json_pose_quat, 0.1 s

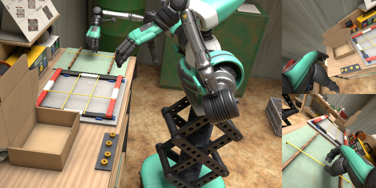R 500 -477 923, 4 11 -99, 25 96 11, 13, tips 15 33 124, 24 61 125, 7 61 126, -10 40 66, -22 39 59. L 413 323 1268, 0 0 -100, -100 0 0, 96, tips 15 12 123, 21 -106 124, 4 -106 125, -13 -107 122, -28 -104 102. Base. Camera 589 1151 1701, -20 -81 -55, -98 18 9
{"right": {"position": [0.500, -0.477, 0.923], "rotation": [0.011, 0.125, 0.990, 0.056], "gripper": 0.013, "thumb": [0.015, 0.033, 0.124], "index": [0.024, 0.061, 0.125], "middle": [0.007, 0.061, 0.126], "ring": [-0.010, 0.040, 0.066], "little": [-0.022, 0.039, 0.059]}, "left": {"position": [0.413, 0.323, 1.268], "rotation": [0.000, 0.707, -0.707, 0.002], "gripper": 0.096, "thumb": [0.015, 0.012, 0.123], "index": [0.021, -0.106, 0.124], "middle": [0.004, -0.106, 0.125], "ring": [-0.013, -0.107, 0.122], "little": [-0.028, -0.104, 0.102]}, "base": [0.000, 0.000, 0.000]}

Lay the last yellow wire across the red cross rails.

{"right": {"position": [0.501, -0.476, 0.916], "rotation": [0.007, 0.125, 0.990, 0.056], "gripper": 0.014, "middle": [0.007, 0.061, 0.125], "little": [-0.021, 0.039, 0.059]}}
